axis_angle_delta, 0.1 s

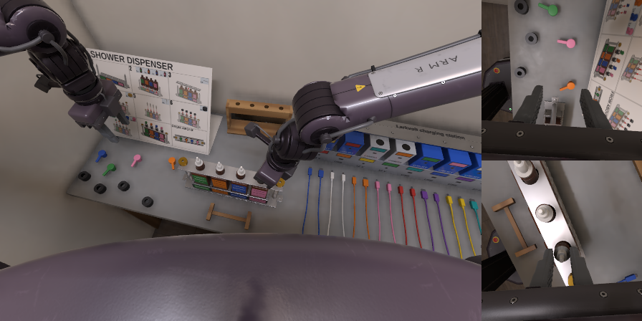R 363 -65 157, 13 20 -97, 84 -55 0, 22. L 469 321 226, 0 0 -100, 98 -22 0, 50. Base. Camera 121 0 680, 48 -1 -88, -1 -100 0

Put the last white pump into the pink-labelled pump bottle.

right position: 0.0 0.0 0.3; rotation: 0.55 -0.81 -0.21 0.1
left position: -0.1 0.1 -0.2; rotation: -0.02 0.03 1.00 1.0
base: 0.0 0.0 0.0
